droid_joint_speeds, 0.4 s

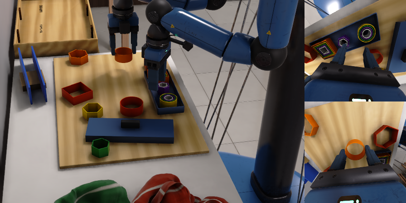R joints -8 -3 111 0 -109 -82, 410 -170 816, 0 0 -100, -100 0 0, 59. L joints -36 -6 112 0 -106 3, 336 30 801, 0 0 -100, 54 84 0, 52. Torso joints 673. Base. Camera 611 1307 1550, -17 -83 -53, -98 19 2

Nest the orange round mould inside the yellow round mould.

[-0.54, -0.06, 0.09, 0.00, -0.04, 0.55, 0.40, 0.70, 0.15, -0.15, -0.01, 0.00, -0.86, 0.45, 0.000, 0.000, 0.000, 0.000]
